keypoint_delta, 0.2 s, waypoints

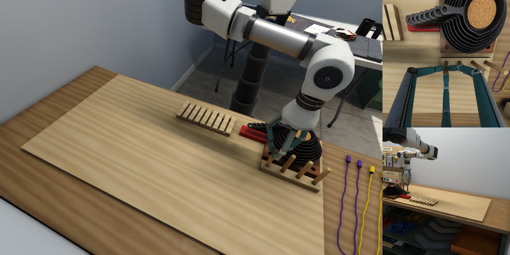R 293 487 357, 0 100 0, 58 0 -81, 10, tips 0 -12 199, 9 5 200, -10 5 199. Base. Camera 596, 4 73 68, 100 -6 0

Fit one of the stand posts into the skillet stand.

R501481504507501492495501508t500506498i491495497m508496497
